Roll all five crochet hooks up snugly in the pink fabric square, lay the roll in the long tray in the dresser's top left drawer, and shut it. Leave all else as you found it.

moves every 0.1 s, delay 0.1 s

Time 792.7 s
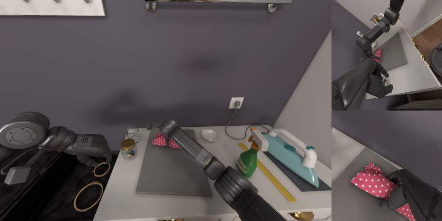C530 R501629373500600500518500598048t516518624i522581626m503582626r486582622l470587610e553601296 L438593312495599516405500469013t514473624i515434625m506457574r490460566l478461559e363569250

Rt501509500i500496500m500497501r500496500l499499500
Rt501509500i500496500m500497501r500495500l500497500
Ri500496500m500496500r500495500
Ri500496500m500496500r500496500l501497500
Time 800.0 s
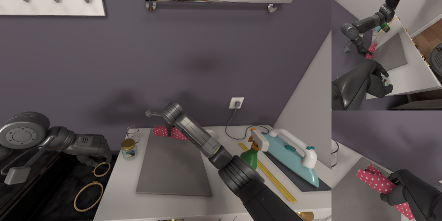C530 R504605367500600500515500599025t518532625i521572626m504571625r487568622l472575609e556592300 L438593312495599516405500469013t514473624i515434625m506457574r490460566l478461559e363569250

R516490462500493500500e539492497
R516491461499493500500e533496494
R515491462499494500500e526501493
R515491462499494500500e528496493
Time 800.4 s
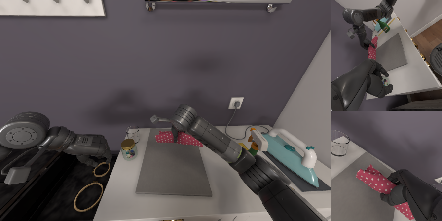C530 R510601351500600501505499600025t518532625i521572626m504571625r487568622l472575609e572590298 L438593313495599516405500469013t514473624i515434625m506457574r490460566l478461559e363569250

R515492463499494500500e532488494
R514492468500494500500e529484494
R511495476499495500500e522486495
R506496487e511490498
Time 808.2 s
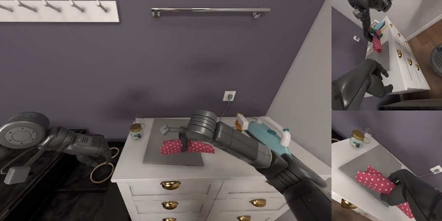C530 R516598335500600500495500600025t518532625i521572626m504571625r487568622l472575609e587584295 L438593312495599516405500469013t514473624i515434625m506457574r490460566l478461559e363569251

B491500501
B492499501
B493499501
B494500501
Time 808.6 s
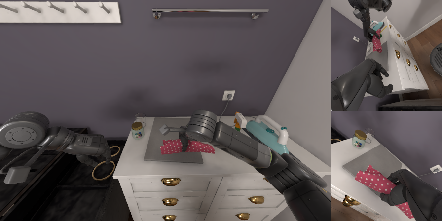C530 R516598335500600500495500600025t518532625i521572626m504571625r487568622l472575609e587584295 L438593313495599516405500469013t514473624i515434625m506457574r490460566l478461559e363569251

B495500500
B497500500
hold
B499500500
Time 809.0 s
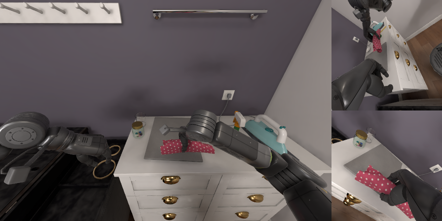C530 R516597335500600500495500600025t518532625i521572626m504571625r487568622l472575609e587584295 L438593313495598516405500469013t514473624i515434625m506457574r490460566l478461559e363569251

B498500500
B496500500
B495499501
B494499501
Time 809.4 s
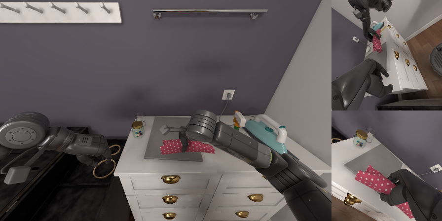C530 R516598335500600500495500600025t518532625i521572626m504571625r487568622l472575609e587584294 L438593312495599516405500469013t514473624i515434625m506457574r490460566l478461559e363569250

B492499501
B491500500
B491500501
B490499501
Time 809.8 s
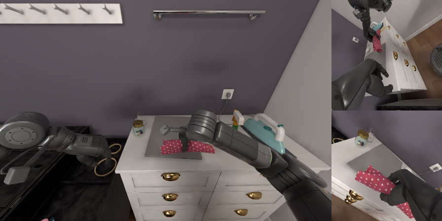C530 R516598335500600500495500600025t518532625i521572626m504571625r487568622l472575609e587584295 L438593312495599516405500469013t514473624i515434625m506457574r490460566l478461559e363569251

B490499501
B490499501
B490500501
B491500501
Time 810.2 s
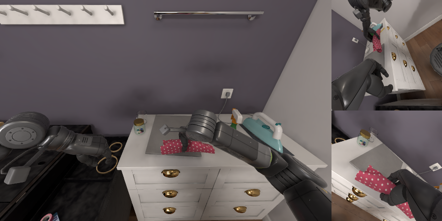C530 R516598335500600500495500600025t518532625i521572626m504571625r487568622l472575609e587584295 L438593312495599516405500469013t514473624i515434625m506457574r490460566l478461559e363569251

B492500501
B493499501
B494499500
B495499500
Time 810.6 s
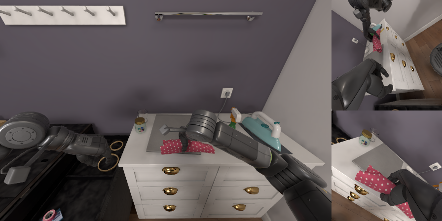C530 R516598335500600500495500600025t518532625i521572626m504571625r487568622l472575609e587584295 L438593313495599516405500469013t514473624i515434625m506457574r490460566l478461559e363569251

hold
hold
B499500500
B498500500
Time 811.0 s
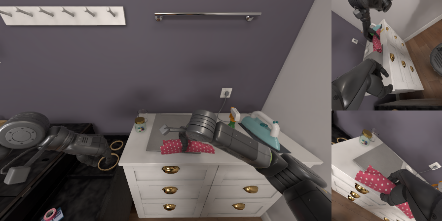C530 R516598335500600500495500600025t518532625i521572626m504571625r487568622l472575609e587584295 L438593313495598516405500469013t514473624i515434625m506457574r490460566l478461559e363569251

B496500500
B495500501
B493500501
B492500501
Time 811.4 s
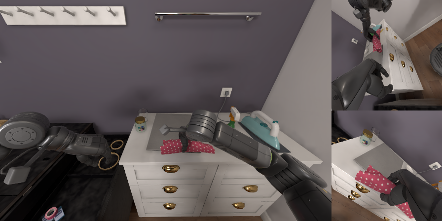C530 R516598335500600500495500600025t518532625i521572626m504571625r487568622l472575609e587584295 L438593312495599516405500469013t514473624i515434625m506457574r490460566l478461559e363569251

B491499500
B491499501
B490499501
B490500501
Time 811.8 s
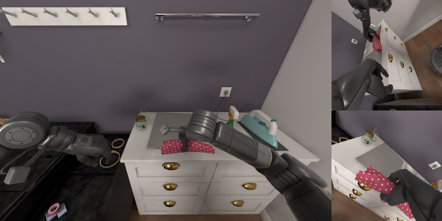C530 R516598335500600500495500600025t518532625i521572626m504571625r487568622l472575609e587584295 L438593312495599516405500469013t514473624i515434625m506457574r490460566l478461559e363569251

B490500501
B490499501
B491499501
B492499501
